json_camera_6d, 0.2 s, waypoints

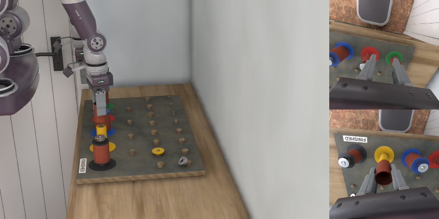R -205 -2 1650, 2 92 39, -35 -36 86, 36. L -289 -115 1905, 3 92 40, -10 -39 91, 41. Base. Camera 798, -2 -92 -39
{"right": {"position": [-0.205, -0.002, 1.650], "rotation": [-0.936, 0.153, -0.316, -0.351, -0.363, 0.863], "gripper": 0.036}, "left": {"position": [-0.289, -0.115, 1.905], "rotation": [-0.994, 0.066, -0.085, -0.104, -0.391, 0.914], "gripper": 0.041}, "base": [0.000, 0.000, 0.000]}

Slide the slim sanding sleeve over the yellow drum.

{"right": {"position": [-0.204, 0.016, 1.658], "rotation": [-0.939, 0.151, -0.310, -0.345, -0.365, 0.865], "gripper": 0.032}, "left": {"position": [-0.289, -0.115, 1.906], "rotation": [-0.994, 0.064, -0.090, -0.107, -0.391, 0.914], "gripper": 0.041}, "base": [0.000, 0.000, 0.000]}
